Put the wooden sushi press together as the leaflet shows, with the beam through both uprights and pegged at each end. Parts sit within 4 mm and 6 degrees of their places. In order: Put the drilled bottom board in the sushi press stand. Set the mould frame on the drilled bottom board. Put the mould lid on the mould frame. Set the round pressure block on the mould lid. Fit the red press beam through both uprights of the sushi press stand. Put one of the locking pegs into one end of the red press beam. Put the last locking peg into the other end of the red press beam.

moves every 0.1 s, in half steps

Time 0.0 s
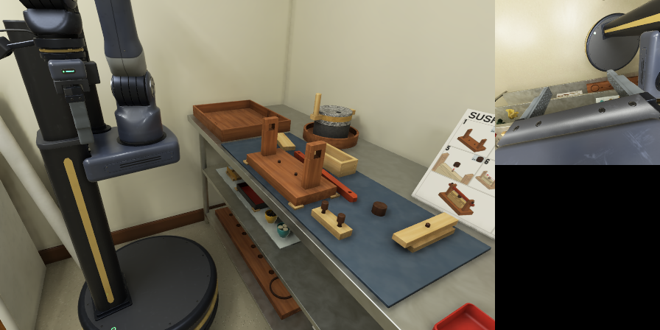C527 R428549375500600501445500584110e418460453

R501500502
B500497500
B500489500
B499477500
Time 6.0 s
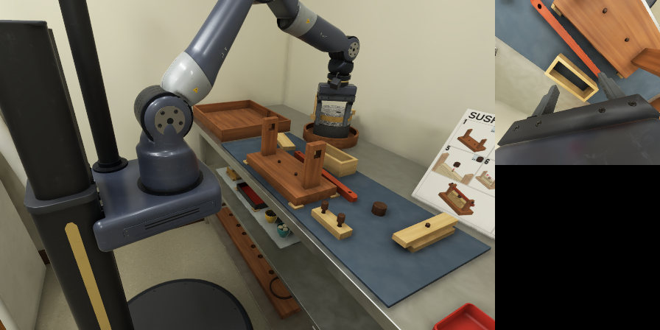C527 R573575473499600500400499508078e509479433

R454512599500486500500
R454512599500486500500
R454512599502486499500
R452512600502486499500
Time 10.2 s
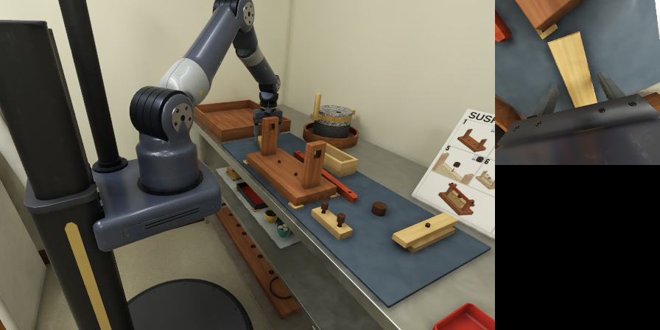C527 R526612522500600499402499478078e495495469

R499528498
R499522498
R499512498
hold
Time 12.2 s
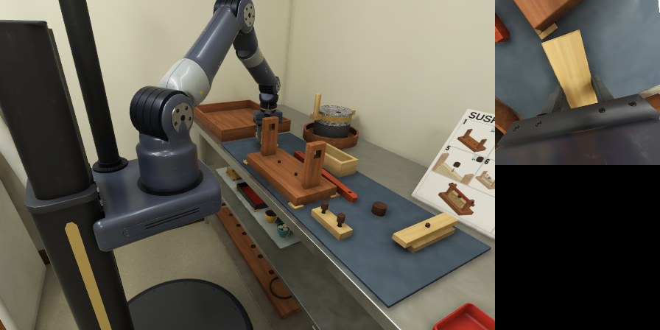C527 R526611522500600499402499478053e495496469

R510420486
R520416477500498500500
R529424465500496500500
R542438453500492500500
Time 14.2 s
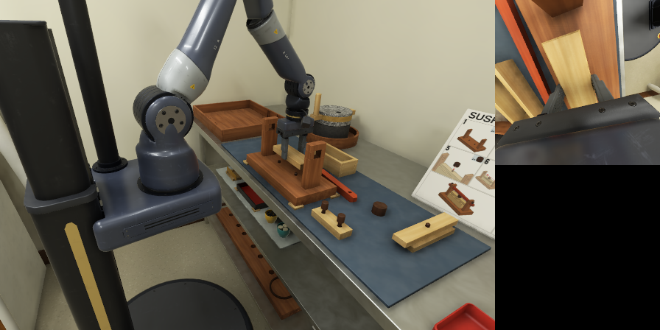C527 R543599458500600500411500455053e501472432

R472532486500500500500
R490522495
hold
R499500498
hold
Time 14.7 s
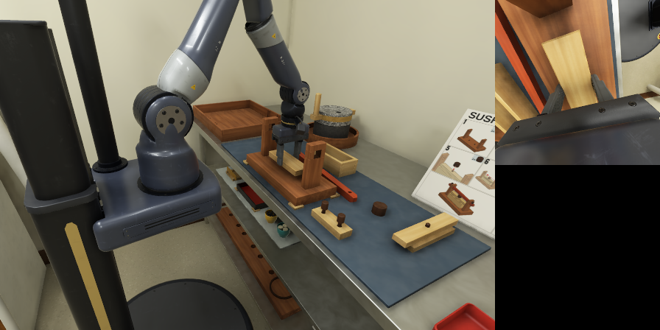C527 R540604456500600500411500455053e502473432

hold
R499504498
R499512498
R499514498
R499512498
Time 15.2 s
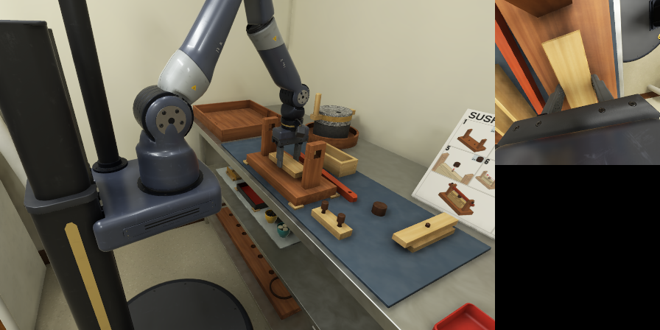C527 R540606456500600500411500455053e503475433

R499510498
R499510498
R499506498
hold
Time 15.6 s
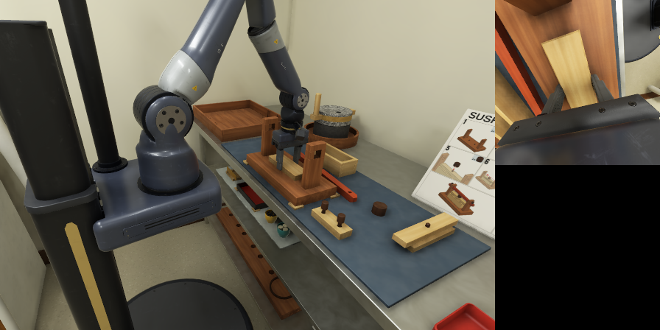C527 R540608456500600500411500455053e505476434

hold
R500502500500500500515
hold
hold
hold
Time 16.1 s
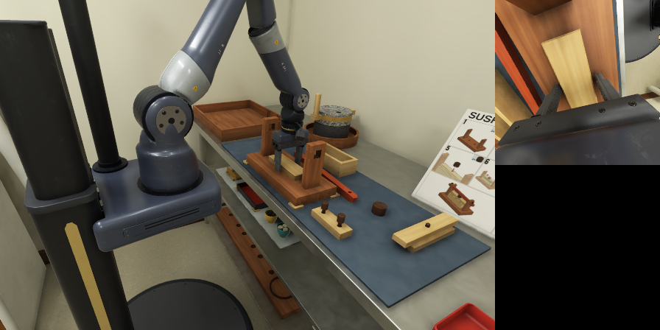C527 R540608456499600500411499455068e505476434

hold
hold
R497478499
R502458499500500500532
R520450510
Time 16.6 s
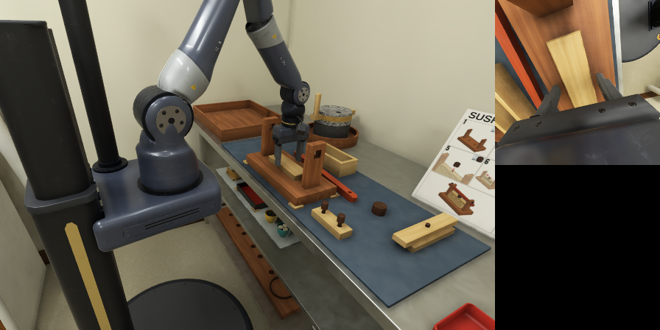C527 R540603457500600500411500455075e502474433

R543454524
R565466538
R581482547
R587490549
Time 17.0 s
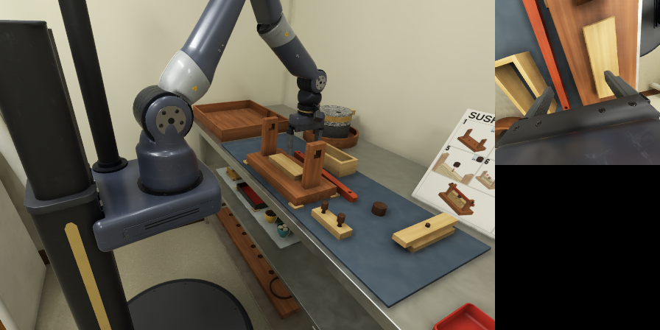C527 R553597464499600500411499455100e505476434

R588490551
R588490551
R586490550502502499500
R585492548
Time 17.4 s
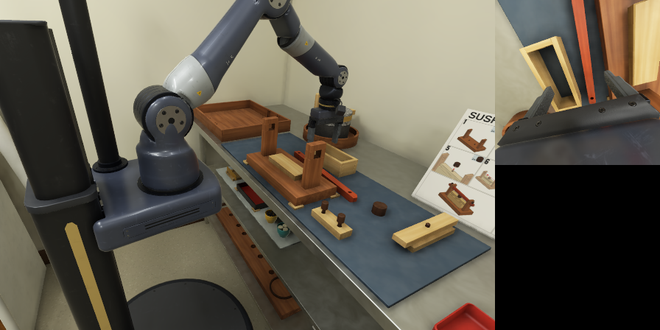C527 R574595477499600500410499456100e515486440

R575498543
R549514528
R523524513
R509518503
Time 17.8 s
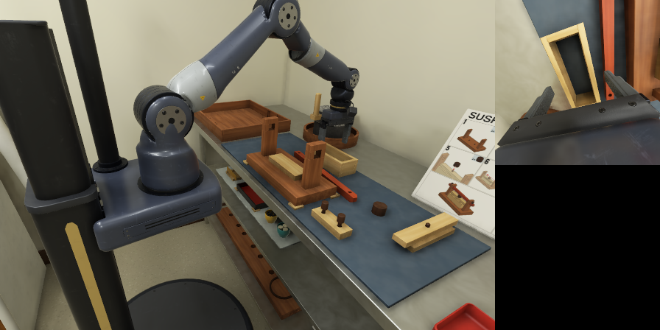C527 R584598483499600500410499456100e522497444

R502506499
hold
hold
R498512501
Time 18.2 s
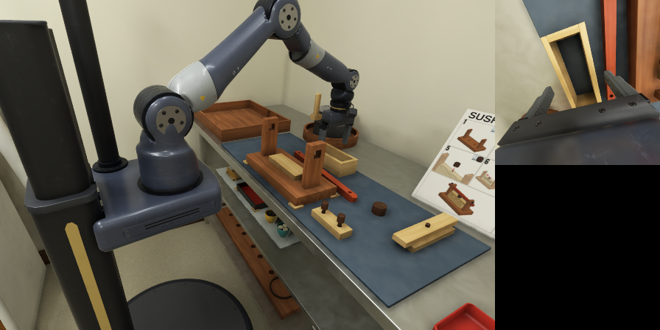C527 R584599483499600500410500456100e522497444

R498526501
R497534499
R497534499499500498500
R499534498
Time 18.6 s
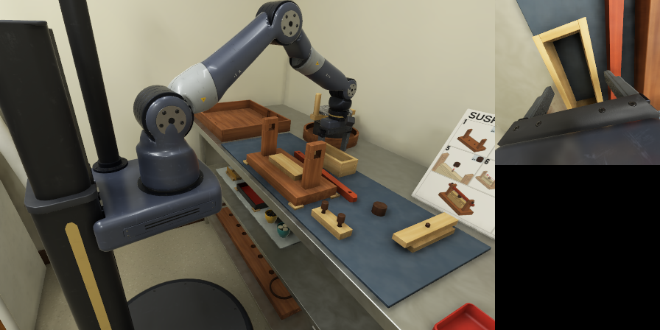C527 R584606483500600500410500456100e524500445

R499528498500500500500
R499516498
R499504498
hold
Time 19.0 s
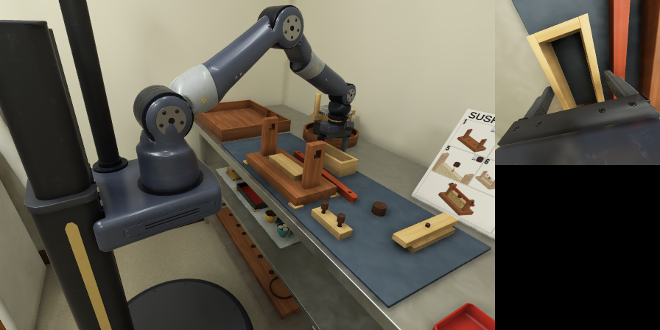C527 R584610483500600500410500456100e525503446

R497498499500500500460
R497498499500500500460
R499498498500500500460
R499498498500500500460
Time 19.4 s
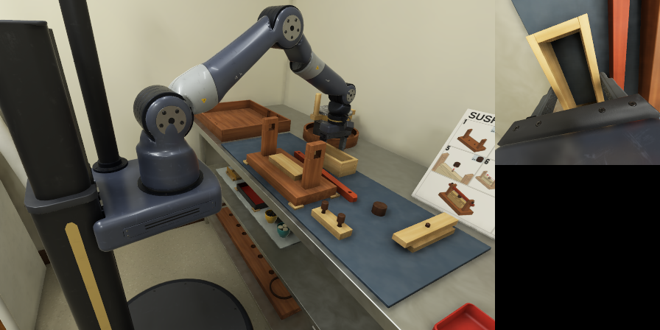C527 R584610483500600500410499456078e525503446

R499498498500500500460
R499498498500500500490
R499498498500500500490
R497498499500500500490
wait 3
R499498498
hold
hold
R499478498
R494456496
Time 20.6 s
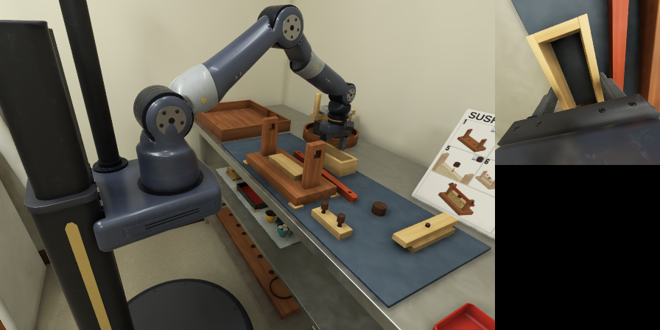C527 R584608483499600500410499456077e524502446

R479440486
R460438475
R437448462
R419466453
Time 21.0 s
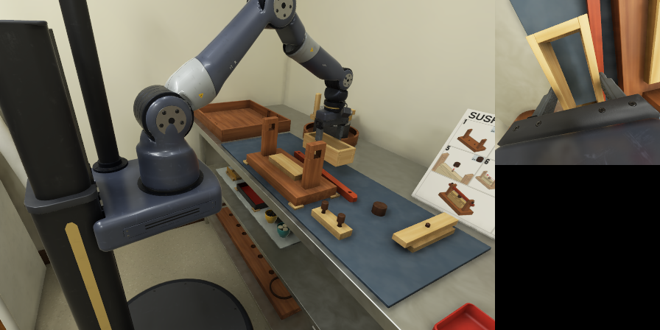C527 R576597478500600500410500456077e517489441

R411476447
R411478445
R411480445
R411480445498498501500
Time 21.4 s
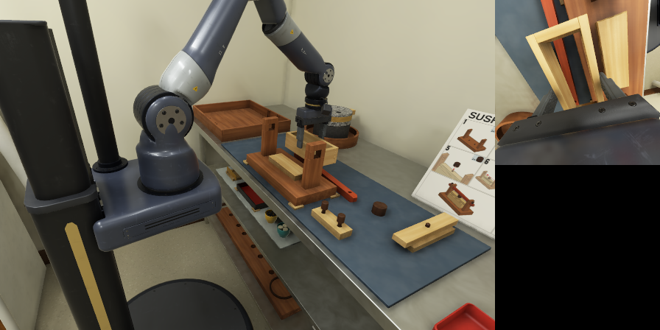C527 R557592466500600500410500456077e504475434

R414484448
R422490454
R445508465
R471522482
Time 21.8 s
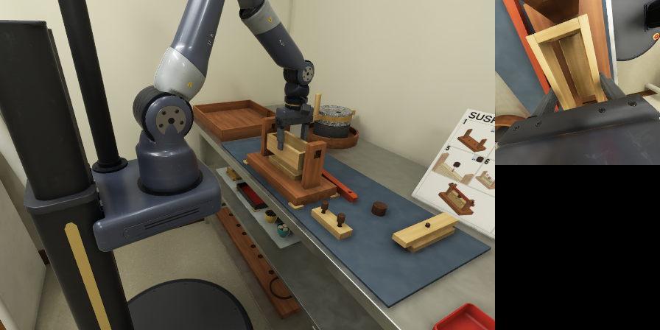C527 R541591457500600499411500455077e494468428

R491520492
hold
hold
hold
hold
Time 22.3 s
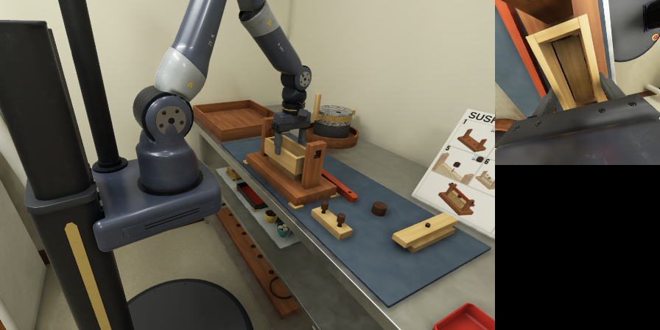C527 R540594456500600499411499455077e495469428

R500504500
R500510500
R500512500
R499512498
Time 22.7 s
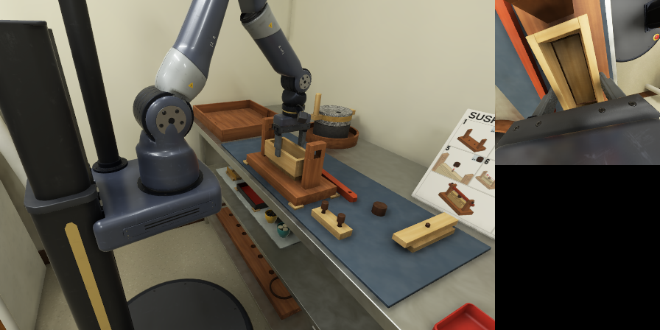C527 R540595456500600499411499455077e497469429

R499514498
R499516498
R500520500
R497520499
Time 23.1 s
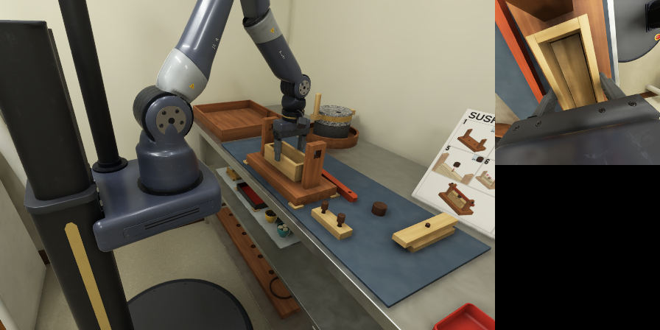C527 R540600456500600499411499455077e499471431

R499512498
R499502498
hold
hold
R499500498500500500515
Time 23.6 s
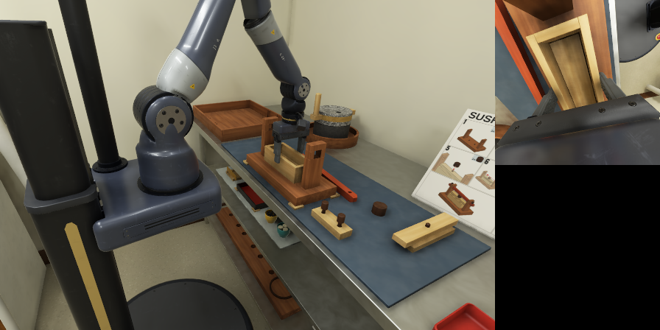C527 R540601456500600499411499455077e500472431

hold
hold
hold
hold
hold
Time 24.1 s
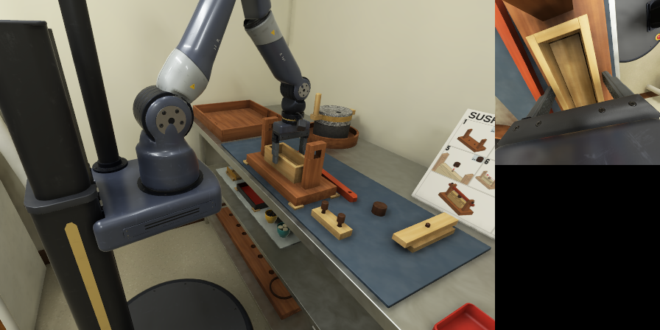C527 R540601456500600499411499455092e500472431

R500476500
R500452500500500500468
R513434506
R530430514
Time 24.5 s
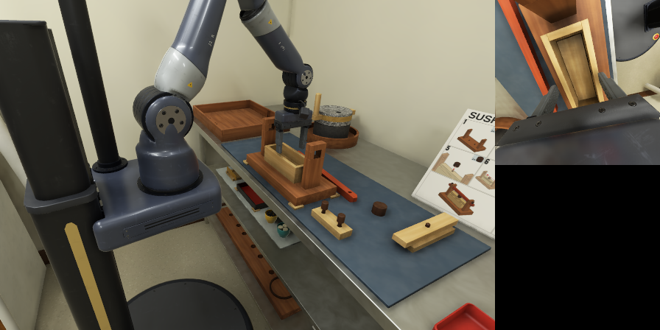C527 R542590457500600499411499455075e496469428

R559454527
R585484536502502499500
R599504520502512499500
R599510493500524500500
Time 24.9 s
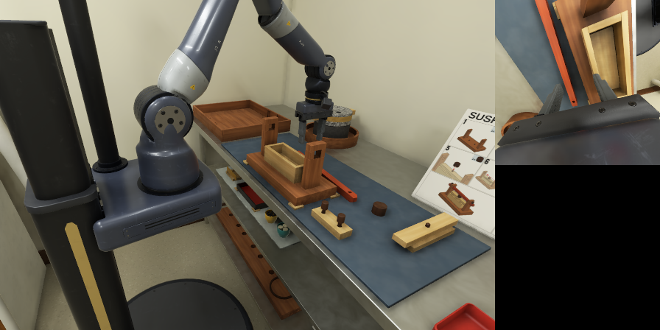C527 R560587462500600500408500461060e502473430

R583512465500532500500
R566510445500536500500
R554508432502538499500
R546508428501538497500
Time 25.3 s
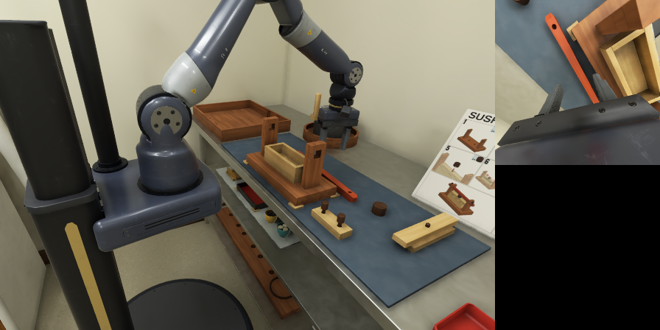C527 R575590451499600500401499487060e512479427

R544506429499538498500
R544506429500538500500
R544508427500538500500
R544506429499538498500
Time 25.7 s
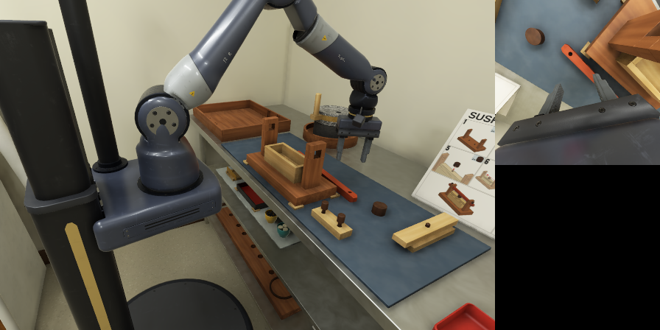C527 R584591435499600501401499516060e518482420

R544506429497538499500
R544506429500538500500
R542508430500538500500
R544508427500540500500
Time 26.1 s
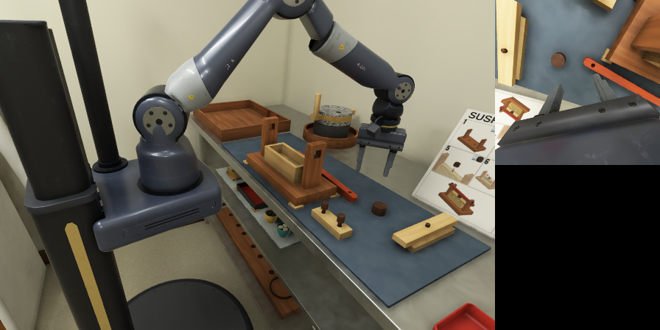C527 R594593420499600500410499543060e524486413

R544506429500538500500
R544506429499538498500
R544506429499538498500
R544506429500538500500
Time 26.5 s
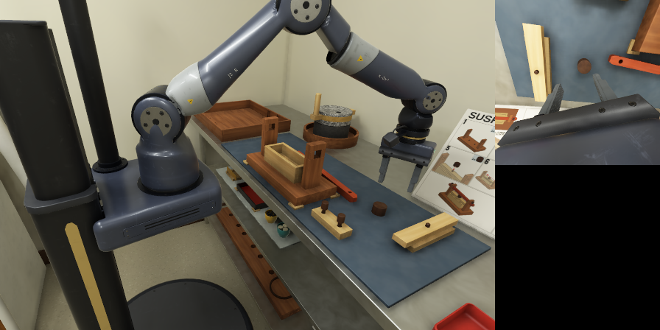C527 R604595405500600500426499567060e530493405

R544508427500538500500
R542508430500538500500
R541510432500538500500
R539514439497534499500
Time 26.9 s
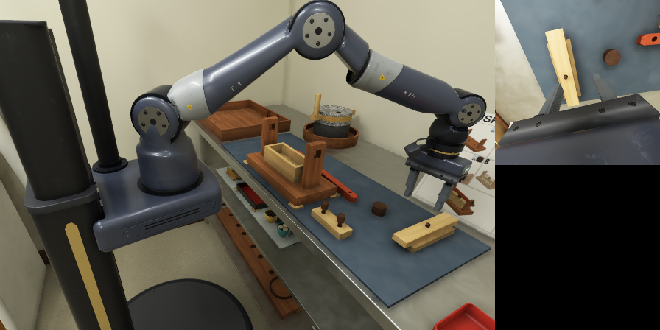C527 R614597390499600501448499586060e537503398

R526524456497524499500
R513530477499512498500
R505520490
hold
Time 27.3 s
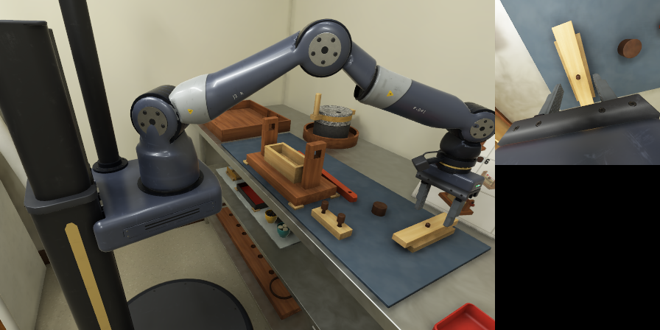C527 R617602385500600500455500590060e540511394

R498498501500500500500
hold
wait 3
R496498501
R497498503
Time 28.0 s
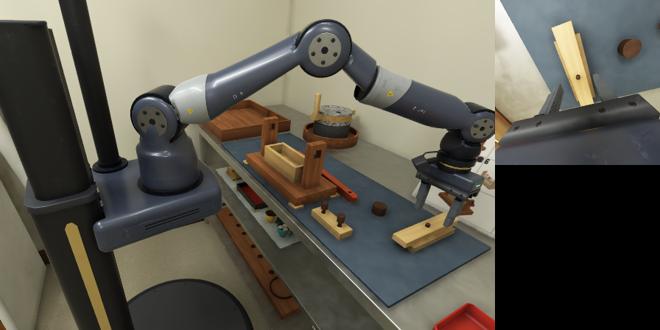C527 R617602385499600500456500590060e540511394

hold
hold
hold
R497512499
R498526501
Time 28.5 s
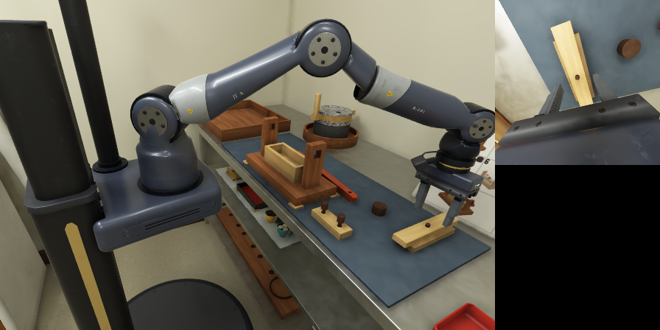C527 R617603385500600500455500590060e540511394

R498536501
R498534501
R497532499
R497528499
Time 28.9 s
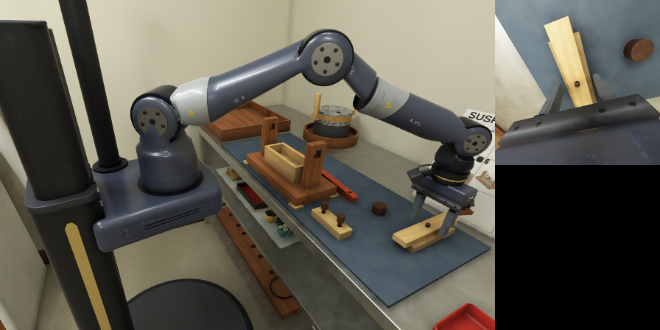C527 R617611386499600500455500590060e542515394

R498516501
hold
hold
R497498499500500500460
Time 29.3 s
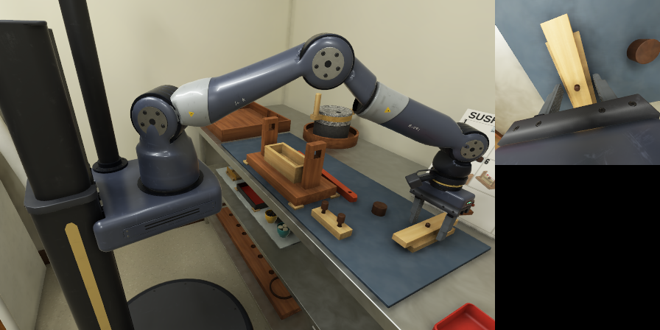C527 R617613386499600500455500590060e542516394

R497498499500500500460
R498498501500500500460
R498498501500500500460
R498498501499500498460
